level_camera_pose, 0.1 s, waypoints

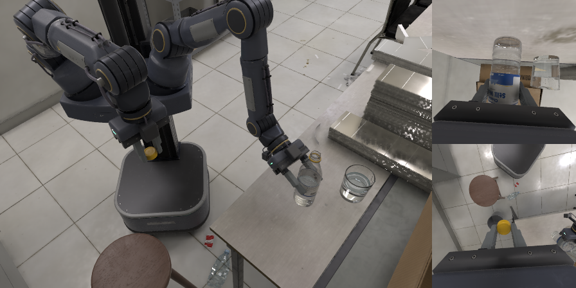R -185 531 457, 0 100 0, 75 0 66, 30. L 218 735 491, 55 37 -74, 80 0 60, 56. Camera 824, -5 75 66, 100 6 0
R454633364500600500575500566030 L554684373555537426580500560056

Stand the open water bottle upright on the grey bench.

R454633364500600500575500566000 L555684373555537425580501560083
